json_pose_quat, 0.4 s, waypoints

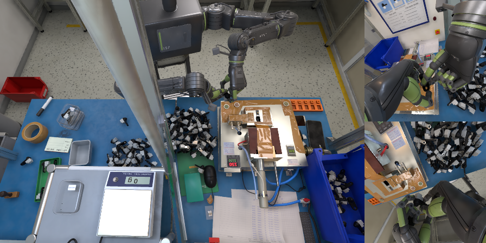R 441 148 245, -25 90 -35, 2 -36 -93, 0, tips 14 36 125, 16 56 127, 6 44 68, -10 41 60, -21 40 54. L 447 153 236, 10 -32 -94, -99 -11 -6, 33, tips 15 -13 112, 15 -79 110, 6 -44 65, -10 -40 59, -22 -40 53. Base. Camera 877 -113 1014, -41 6 -91, 22 98 -3
{"right": {"position": [0.441, 0.148, 0.245], "rotation": [0.562, -0.818, -0.080, 0.097], "gripper": 0.000, "thumb": [0.014, 0.036, 0.125], "index": [0.016, 0.056, 0.127], "middle": [0.006, 0.044, 0.068], "ring": [-0.010, 0.041, 0.060], "little": [-0.021, 0.040, 0.054]}, "left": {"position": [0.447, 0.153, 0.236], "rotation": [0.087, 0.732, -0.660, 0.145], "gripper": 0.033, "thumb": [0.015, -0.013, 0.112], "index": [0.015, -0.079, 0.110], "middle": [0.006, -0.044, 0.065], "ring": [-0.010, -0.040, 0.059], "little": [-0.022, -0.040, 0.053]}, "base": [0.000, 0.000, 0.000]}

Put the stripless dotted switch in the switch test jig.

{"right": {"gripper": 0.007, "thumb": [0.014, 0.032, 0.124], "index": [0.015, 0.063, 0.125], "middle": [0.006, 0.043, 0.073], "ring": [-0.010, 0.042, 0.063], "little": [-0.021, 0.040, 0.056]}, "left": {"gripper": 0.019, "thumb": [0.015, -0.017, 0.111], "index": [0.016, -0.075, 0.110], "middle": [0.006, -0.045, 0.064], "ring": [-0.010, -0.041, 0.058], "little": [-0.021, -0.041, 0.053]}}
